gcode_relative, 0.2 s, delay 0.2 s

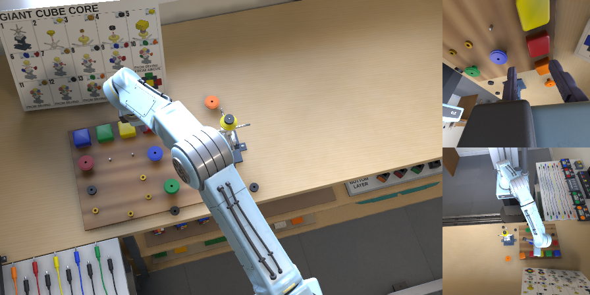R 684 201 109, -5 -13 -99, 99 -14 -3, 49. Base. Camera 82 234 1336, 36 -16 -92, -28 -96 6

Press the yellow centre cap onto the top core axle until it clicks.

G91 G1 X5.1 Y11.0 Z-12.9 A1.6 B-0.8 C1.9 S49.2
